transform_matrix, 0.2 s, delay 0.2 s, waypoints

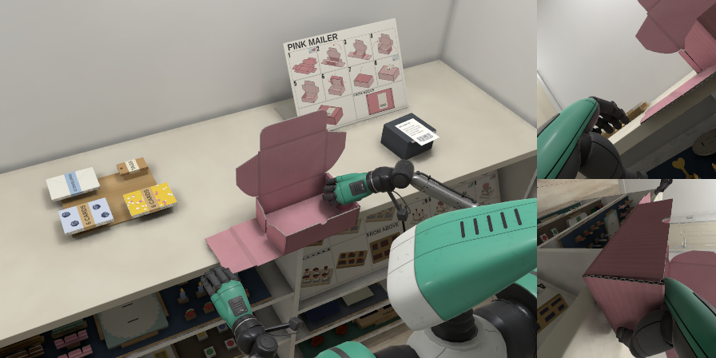R 699 -116 822, 70 2 -71, -3 100 1, 4, tips 13 36 123, 20 55 124, 4 56 124, -13 56 122, -27 56 109. L 552 273 798, 78 8 -62, -62 -3 -78, 70, tips 15 -4 125, 21 -89 125, 4 -89 125, -12 -90 122, -27 -90 109. Base. Camera -242 546 1890, 67 -33 -66, -42 -91 2
right matrix: -0.712 -0.027 0.701 0.699 -0.014 1.000 0.024 -0.116 -0.702 0.008 -0.712 0.822; gripper: 0.004; thumb: 0.013 0.036 0.123; index: 0.020 0.055 0.124; middle: 0.004 0.056 0.124; ring: -0.013 0.056 0.122; little: -0.027 0.056 0.109
left matrix: 0.080 -0.623 0.778 0.552 -0.996 -0.025 0.082 0.273 -0.032 -0.782 -0.622 0.798; gripper: 0.070; thumb: 0.015 -0.004 0.125; index: 0.021 -0.089 0.125; middle: 0.004 -0.089 0.125; ring: -0.012 -0.090 0.122; little: -0.027 -0.090 0.109
base: 0.000 0.000 0.000

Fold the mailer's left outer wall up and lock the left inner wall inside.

right matrix: -0.700 -0.023 0.713 0.701 -0.013 1.000 0.020 -0.118 -0.714 0.005 -0.700 0.807; gripper: 0.000; thumb: 0.019 0.063 0.111; index: 0.020 0.041 0.118; middle: 0.004 0.049 0.121; ring: -0.012 0.053 0.120; little: -0.027 0.055 0.109
left matrix: 0.085 -0.506 0.859 0.555 -0.996 -0.014 0.090 0.258 -0.033 -0.863 -0.505 0.751; ring: -0.012 -0.089 0.122; little: -0.028 -0.092 0.109
base: 0.000 0.000 0.001
